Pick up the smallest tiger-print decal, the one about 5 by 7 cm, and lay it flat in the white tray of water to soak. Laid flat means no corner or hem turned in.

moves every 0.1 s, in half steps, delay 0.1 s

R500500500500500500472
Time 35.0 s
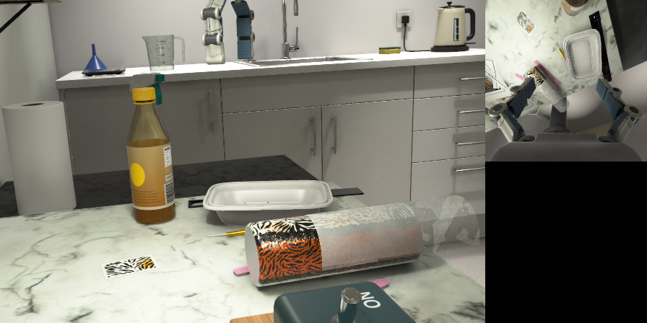C514 R493509437501600500533500594106

R492506494500504500500
R481516485500510500500
R465530472500518500500
R451542463500528500500
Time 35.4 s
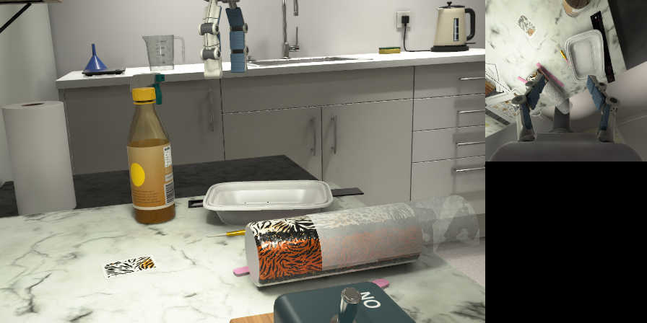C514 R490512435501600500538500593078

R443548454500532500500
R438552451499534501500
R438554451499534501500
R439558452499534501500
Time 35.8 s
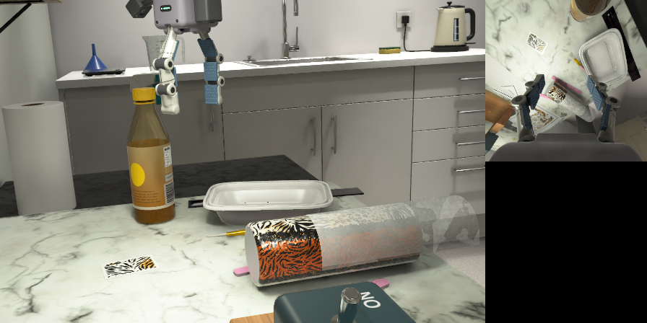C514 R478523425500600500559500581078

R442560455500536500500
R443562457500536500500
R447568458499534501500
R453574462499534501500
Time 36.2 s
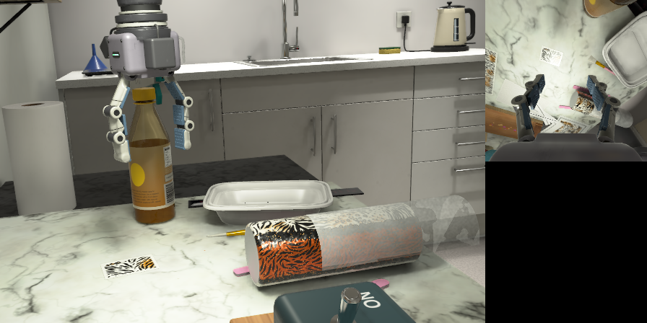C514 R465536415501600500578499563078

R462578469499534501500
R471582480500534500500
R482574486500526500500
R492560494501514501500
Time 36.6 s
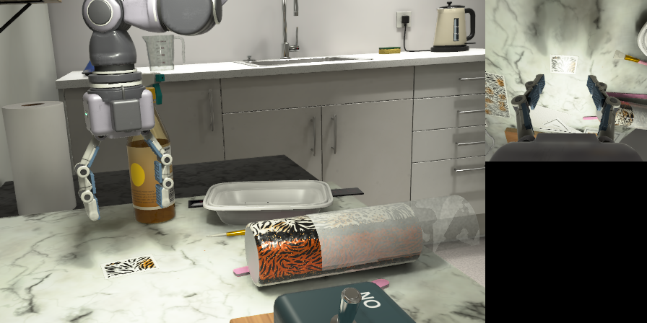C514 R457554409501600500591499541078

R500536500500506503500
R501514501
hold
hold
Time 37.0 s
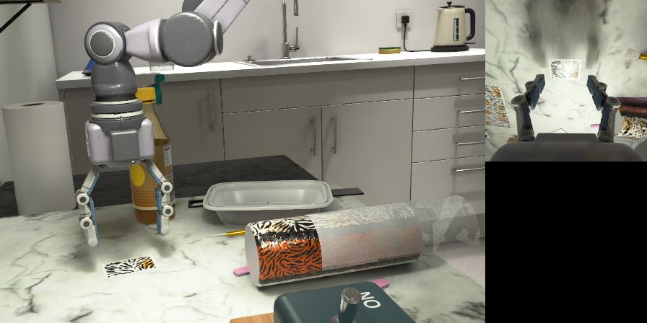C514 R457561409499600500593501537078

hold
R500502500
R499514499
R496526498500498497500
R496536498
R499540499
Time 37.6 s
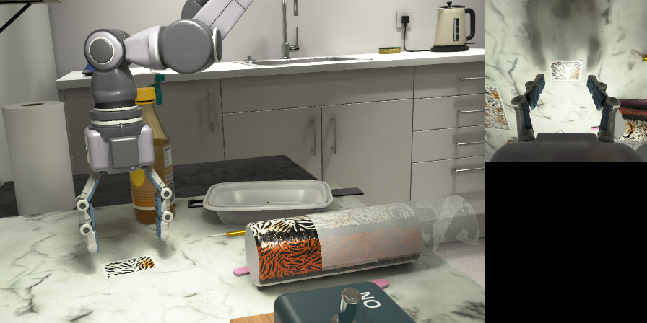C514 R457564409500600500593500538078

R500532500
R500522500
R500512500
hold
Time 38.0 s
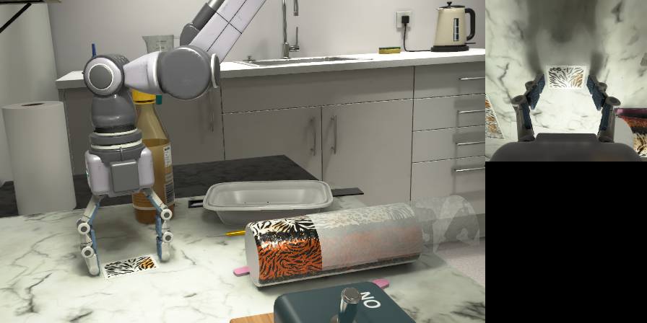C514 R457571409501600500592499538078

hold
R500502500
R500504500
hold
hold
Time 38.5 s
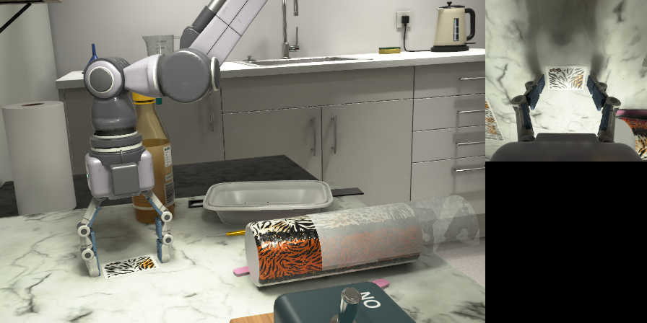C514 R457571409501600500592499538078

R500502500500498500490
R500500500500498500490
R500500500500500500490
R500502500500500500468
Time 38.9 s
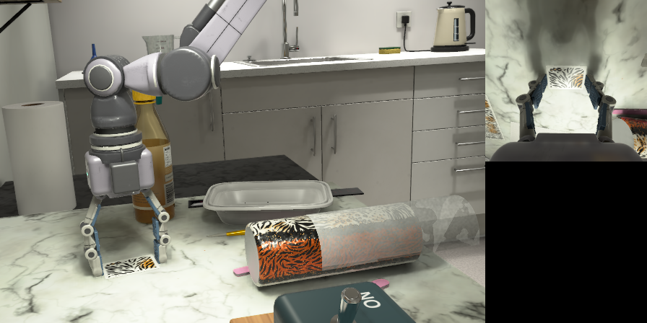C514 R457570409501600500592499539069

R500500500
R500500500
R500492500
R500476500
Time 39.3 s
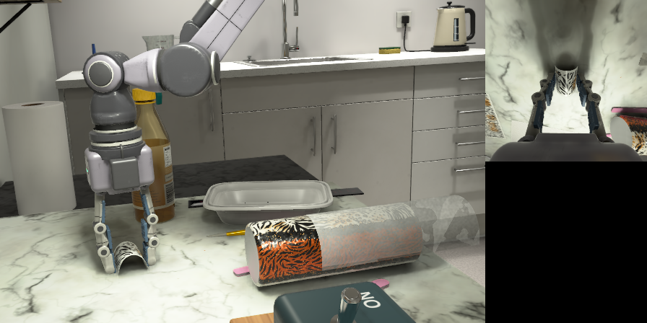C514 R457569409501600500592499539039

R500454500
R500442500
R500444500
R500454500
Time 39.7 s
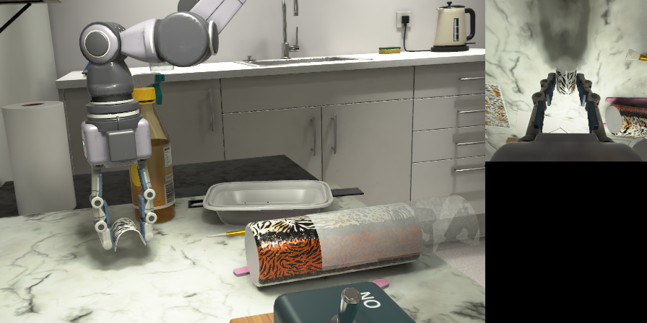C514 R457561409501600500592499539038

R500474500
R500490500
hold
hold
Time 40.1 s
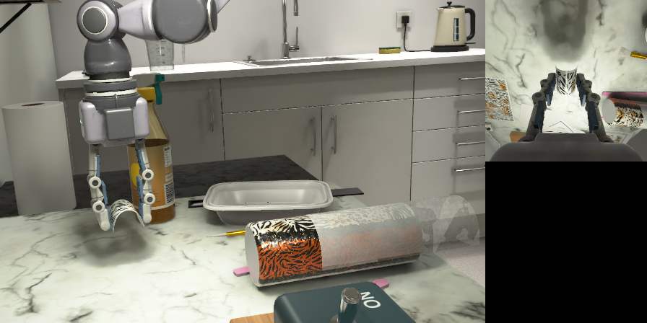C514 R457554409501600500592499539038

R512490511500504500500
R528478526500510500500
R548472546500514500500
R564472558500518500500
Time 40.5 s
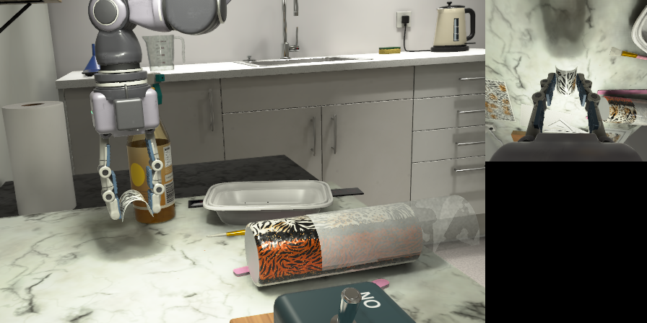C514 R461551412501600500594499534038

R577478569500520500500
R582488572500520500500
R583494576500522500500
R583498576500522500500
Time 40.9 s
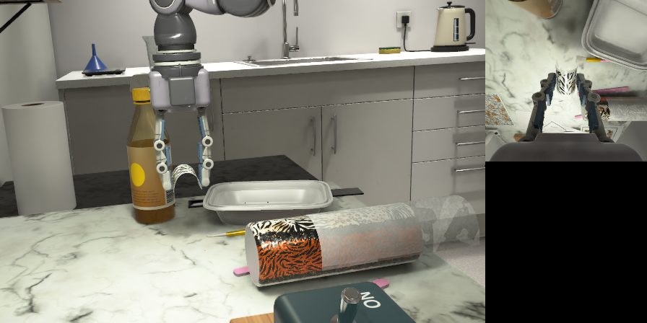C514 R477547427500600500598500520038

R582504575501522499500
R580512573501522499500
R577526569500520500500
R568536562500518500500
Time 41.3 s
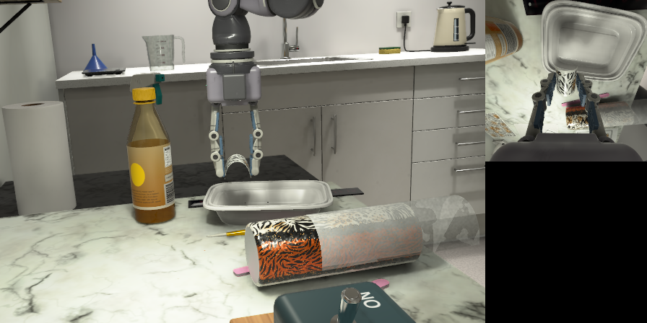C514 R495549444500600500600500503038

R551540546501514499500
R532538530501510499500
R515524514
R504508504
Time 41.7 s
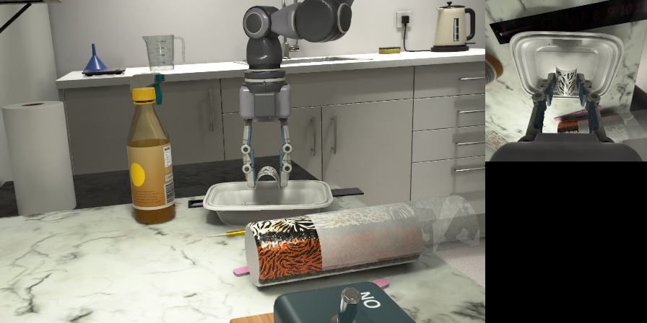C514 R505557453499600500600501494038

hold
hold
R499514499
R500528500
R499534501
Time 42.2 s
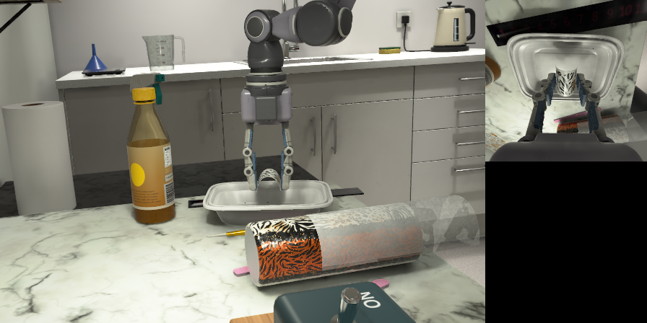C514 R505557453500600500600500494038

R500536500
R500530500
R500522500
hold
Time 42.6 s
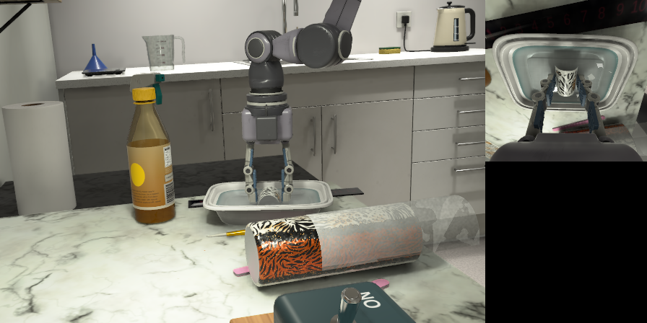C514 R505566453500600500600500494038

R500504500
hold
hold
R500500500500500500540
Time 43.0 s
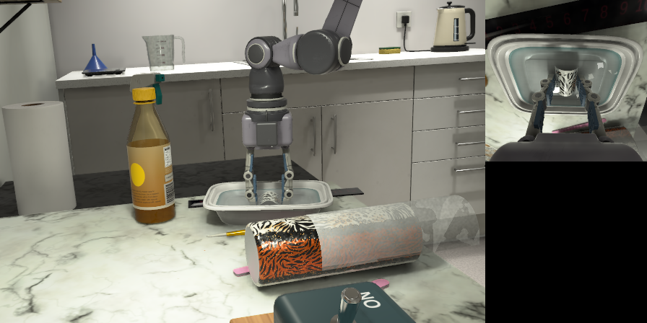C514 R505567453500600500600500494038

R500502500500500500540
R500502500500500500540
R500500500500500500540
R500498500500500500530
